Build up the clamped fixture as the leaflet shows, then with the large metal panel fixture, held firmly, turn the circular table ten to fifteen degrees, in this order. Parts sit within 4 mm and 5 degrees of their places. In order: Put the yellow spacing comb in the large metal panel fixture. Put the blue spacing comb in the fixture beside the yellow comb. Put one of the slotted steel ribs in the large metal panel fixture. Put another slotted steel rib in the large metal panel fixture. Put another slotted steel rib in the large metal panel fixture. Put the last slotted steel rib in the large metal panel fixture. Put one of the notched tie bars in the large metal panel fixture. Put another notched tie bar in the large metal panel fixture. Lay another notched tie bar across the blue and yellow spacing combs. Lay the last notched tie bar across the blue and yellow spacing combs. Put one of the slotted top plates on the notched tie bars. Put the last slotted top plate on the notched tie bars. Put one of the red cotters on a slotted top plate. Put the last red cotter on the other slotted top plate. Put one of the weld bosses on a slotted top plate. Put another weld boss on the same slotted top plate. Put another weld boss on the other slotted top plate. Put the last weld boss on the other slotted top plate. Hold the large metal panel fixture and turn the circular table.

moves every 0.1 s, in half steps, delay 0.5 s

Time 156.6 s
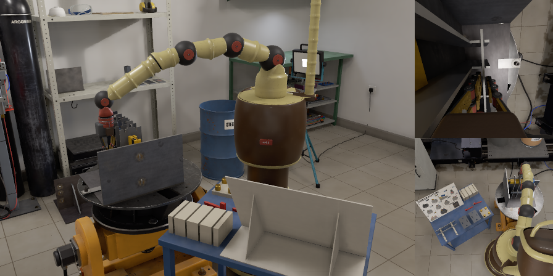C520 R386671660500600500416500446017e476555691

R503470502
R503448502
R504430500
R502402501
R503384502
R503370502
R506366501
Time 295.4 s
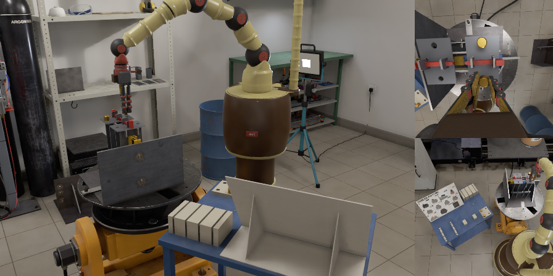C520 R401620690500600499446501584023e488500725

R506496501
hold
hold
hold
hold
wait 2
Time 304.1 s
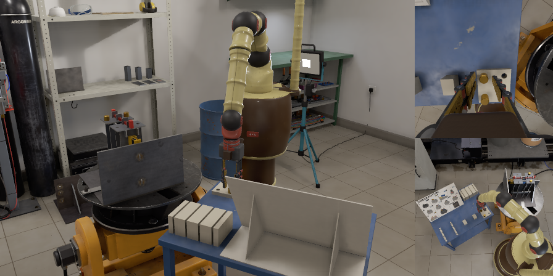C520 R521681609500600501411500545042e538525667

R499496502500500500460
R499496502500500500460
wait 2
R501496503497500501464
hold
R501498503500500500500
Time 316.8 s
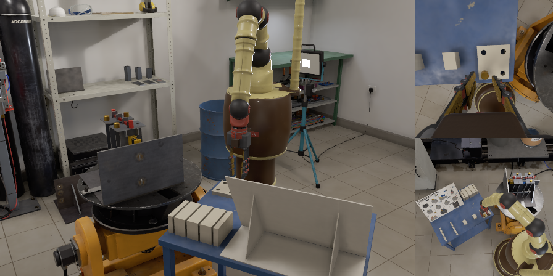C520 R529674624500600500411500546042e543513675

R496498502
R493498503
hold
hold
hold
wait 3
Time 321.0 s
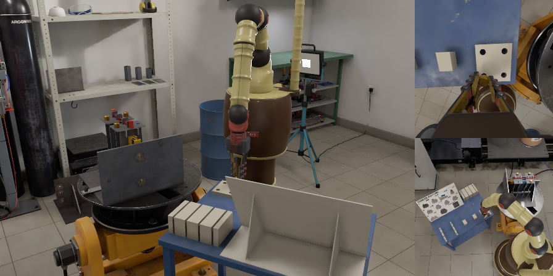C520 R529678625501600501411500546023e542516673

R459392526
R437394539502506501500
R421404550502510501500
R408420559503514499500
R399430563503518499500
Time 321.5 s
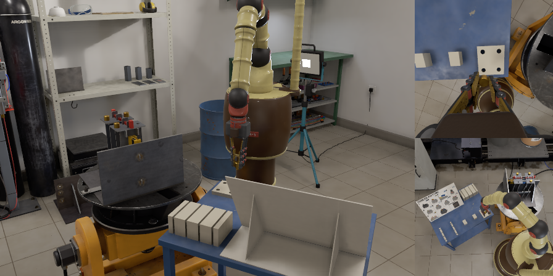C520 R528660625500600500411500546023e544504681

R394438565502520501500
R394442565502518501500
R392446564502518501500
R389448561502520501500
R384452557502520501500
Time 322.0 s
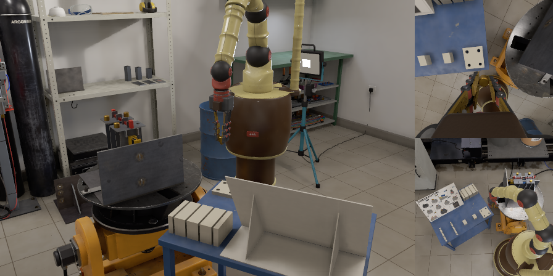C520 R510636637501600500415501552023e539488698

R380460552503520502500
R376468540502520504500
R371476528501520503500
R368482519501520503500
R366484513502518501500
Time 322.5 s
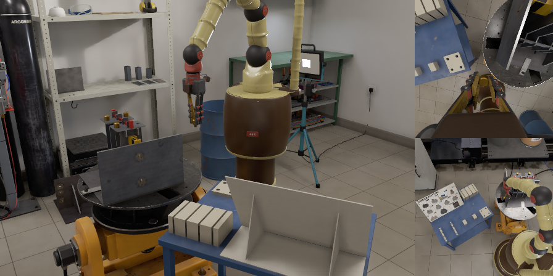C520 R481622653502600500425502566023e530481712

R375488509501516503500
R386492507501514503500
R406496505500510504500
R424500503498506503500
R450508502
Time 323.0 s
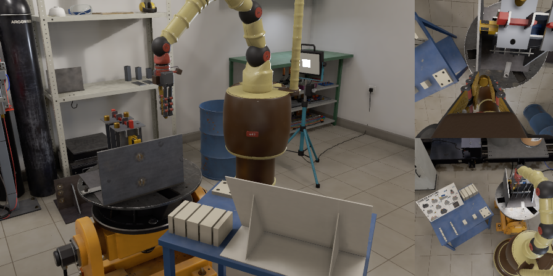C520 R448615661502600500438501579023e516484716

R468514502
R487518502
R499516502
R503508502
hold
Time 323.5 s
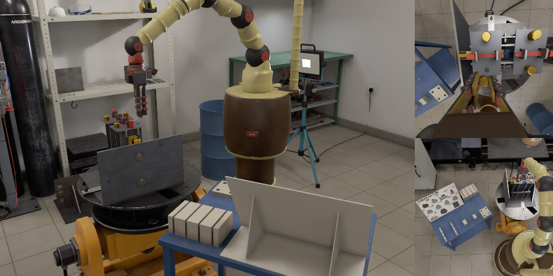C520 R422615662502600500446501584023e500494714

hold
hold
hold
R504496500
hold
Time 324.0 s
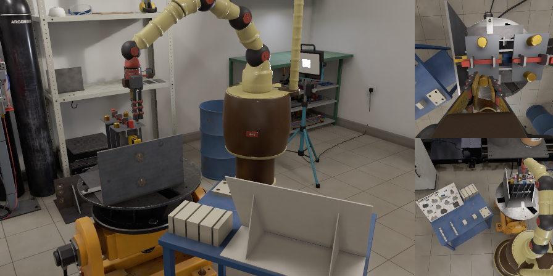C520 R419619663501600500446501584023e497498713

hold
hold
R503496502
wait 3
R503496502
R502498504
R502500504
R504502505503502499500
R505504503
R503504502500500500500
R502504501
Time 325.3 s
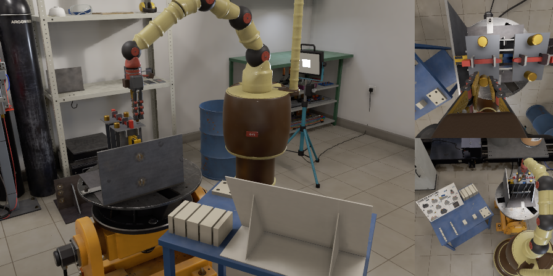C520 R420619662501600500446501584023e497498713

R502504501
R502506501
R502506501
R503506502
R503504502
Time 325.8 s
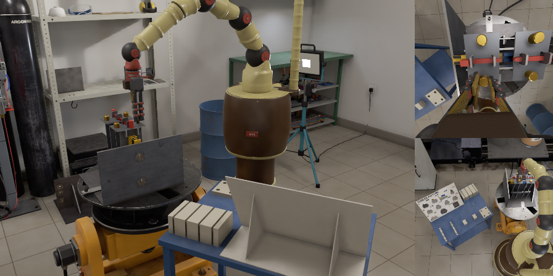C520 R420621663501600501446500584023e496499712

R503502502
hold
hold
hold
R503496502500500500519
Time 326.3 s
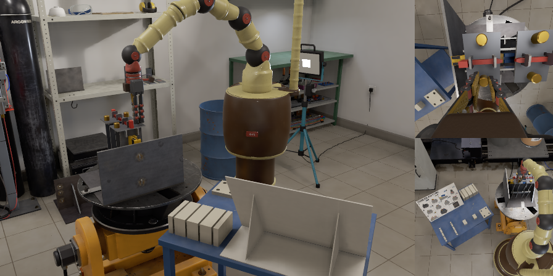C520 R420624663501600501446500584023e495500712

hold
hold
hold
R502496501
hold
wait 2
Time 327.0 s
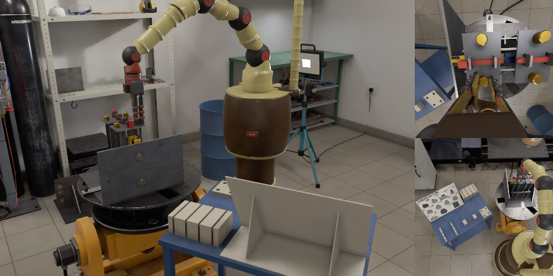C520 R420625663501600501446500584023e495501712

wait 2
R503486502
R502474501
R501456498
R497448493
R487442476
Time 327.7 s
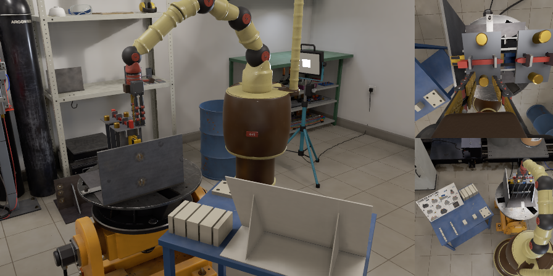C520 R420625663501600501446500584042e495501712

R473442456500500500494
R455440431495504504500
R444442415490510508500
R437458402485518514500
R434480395480522518500
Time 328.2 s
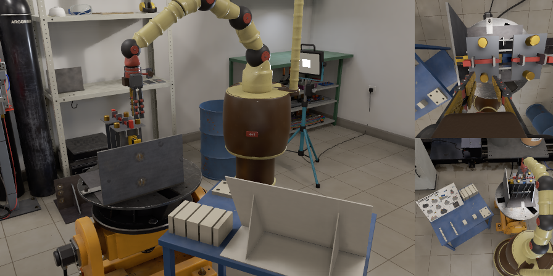C520 R419616662501600501446500584042e497498713

R435510394478522522500
R436534396477522523500
R446558407478522524500
R456570422479520523500
R469574442483518520500
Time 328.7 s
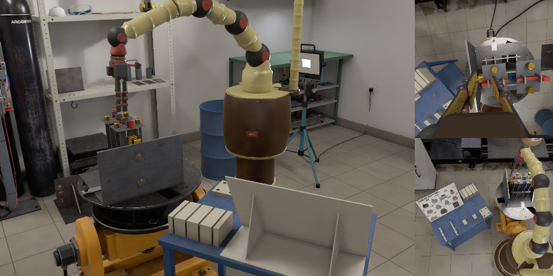C520 R405604640494600494454503589036e492505705

R480572460487514518500
R490564478490508513500
R497556489493504508500
R499538497
R502526501
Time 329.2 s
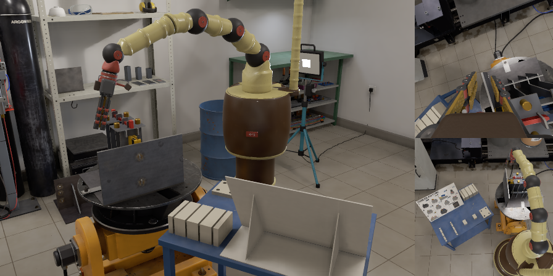C520 R389617616474595480471512595036e487521695

R502508501
hold
hold
hold
hold
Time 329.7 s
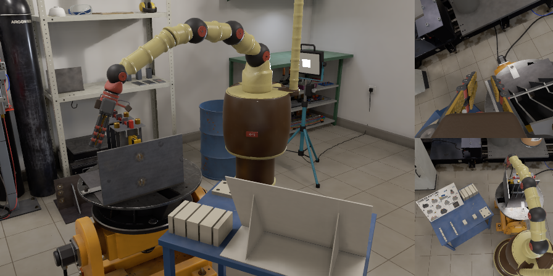C520 R387632611466591477475515596036e486531691

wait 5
R503494502
hold
hold
hold
R501502505
R500510507501500503500
R501524505
R503532502
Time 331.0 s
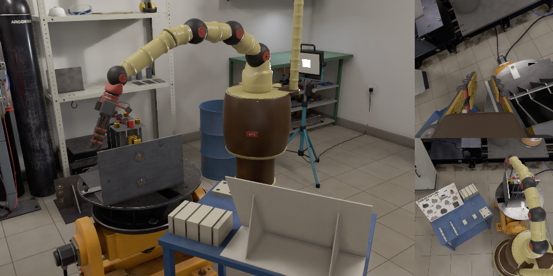C520 R387633611466591477475515596036e486531690

R503538502
R503534502
R503522502
R503512502
hold
R503500502
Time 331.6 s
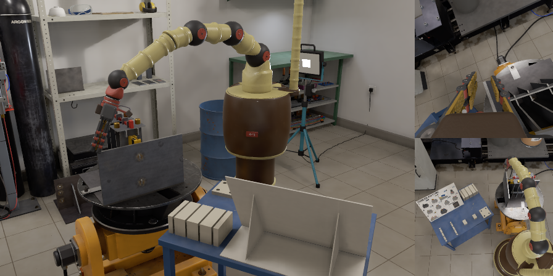C520 R387638612465591477475514596036e486534690

R503496502500500500464
hold
hold
hold
hold
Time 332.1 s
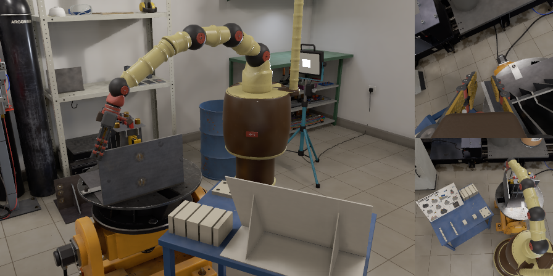C520 R387645612465591477475514596036e485538689

hold
hold
hold
hold
hold
